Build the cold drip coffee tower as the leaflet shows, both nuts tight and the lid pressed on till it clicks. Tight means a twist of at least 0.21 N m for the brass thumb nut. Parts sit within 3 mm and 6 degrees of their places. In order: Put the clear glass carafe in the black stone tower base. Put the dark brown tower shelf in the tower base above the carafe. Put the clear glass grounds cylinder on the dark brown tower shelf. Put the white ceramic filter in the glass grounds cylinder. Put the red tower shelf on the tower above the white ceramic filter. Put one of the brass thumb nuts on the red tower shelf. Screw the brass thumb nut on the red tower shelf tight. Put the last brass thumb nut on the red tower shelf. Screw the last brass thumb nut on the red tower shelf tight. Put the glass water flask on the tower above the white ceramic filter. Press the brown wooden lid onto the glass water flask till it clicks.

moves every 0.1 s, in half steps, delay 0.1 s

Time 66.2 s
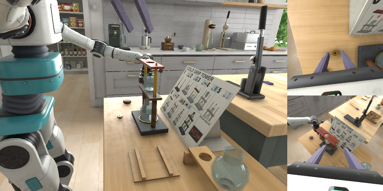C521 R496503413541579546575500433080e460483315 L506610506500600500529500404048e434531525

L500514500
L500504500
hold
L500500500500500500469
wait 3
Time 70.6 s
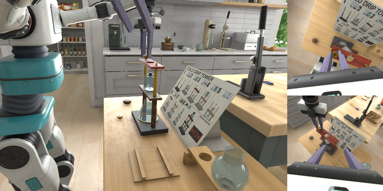C521 R496503413541579546575500433080e460483315 L503533470500600499571500429026e446480517

hold
L502502499500544500500
L502502499500588500500
L500502500500604500500
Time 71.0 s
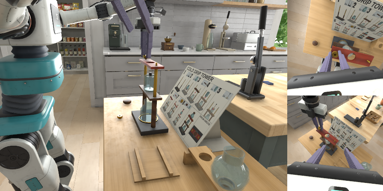C521 R496503413541579546575500433080e460483315 L503533470500600499553500415026e446480517

L500502500500606500500
L500500500500606500500
L500500500500606500500
L500500500500606500500
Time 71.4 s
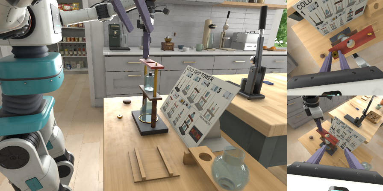C521 R496503413541579546575500433080e460483315 L503533470499600500476500403026e446481516

L501500502500606500500
L501500502500604500500
L501500502500604500500
L501500502500606500500
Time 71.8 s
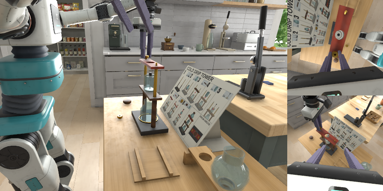C521 R496503413541579546575500433080e460483315 L503534470499600500414500449026e446482516

L501500502500606500500
L501500502500604500500
L501500502500604500500
L501500502500606500500
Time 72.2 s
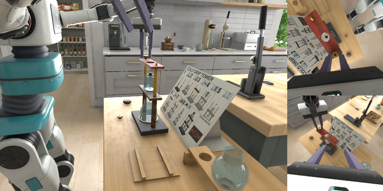C521 R496503413541579546575500433080e460483315 L503534470500600501403500526026e446483516

L501500502500606500500
L501500502500606500500
L503500500500606500500
L503500500500604500500
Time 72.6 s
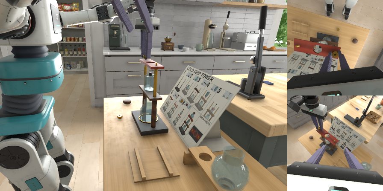C521 R496503413541579546575500433080e460483315 L503534470500600501451500587026e446483516

L503500500500604500500
L503500500500606500500
L503500500500598500500
L503500500499560498500
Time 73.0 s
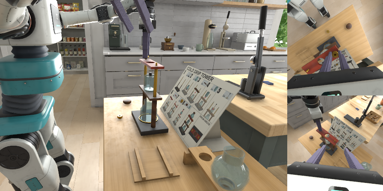C521 R496503413541579546575500433080e460483315 L503534470500600500528500596026e446484516

L503500500499522498500
hold
hold
L503500500500498500515
L503500500500498500511
